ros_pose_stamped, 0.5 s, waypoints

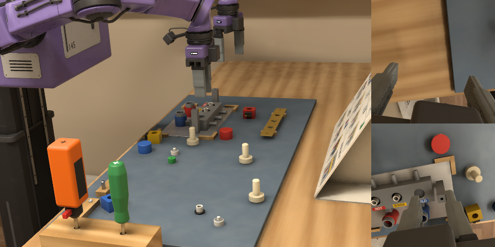R 453 3 129, 0 1 -100, -1 -100 -1, 34. L 431 363 136, 0 0 -100, -34 -94 0, 94. Base. Camera 898 -1375 558, -32 89 -34, 95 32 -7
right_pose: {position: {x: 0.4533, y: 0.0026, z: 0.1288}, orientation: {x: -1.000, y: 0.006, z: -0.002, w: 0.004}}
right_gripper: {position: 0.0337}
left_pose: {position: {x: 0.4305, y: 0.3630, z: 0.1363}, orientation: {x: 0.985, y: -0.173, z: 0.001, w: 0.000}}
left_gripper: {position: 0.0940}
base: {forward: 0.0000, left: 0.0000, turn_left: 0.000}

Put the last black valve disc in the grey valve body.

right_pose: {position: {x: 0.5064, y: -0.2084, z: 0.1284}, orientation: {x: -1.000, y: 0.006, z: 0.001, w: 0.001}}
left_pose: {position: {x: 0.4306, y: 0.3630, z: 0.1362}, orientation: {x: 0.985, y: -0.173, z: 0.000, w: 0.000}}
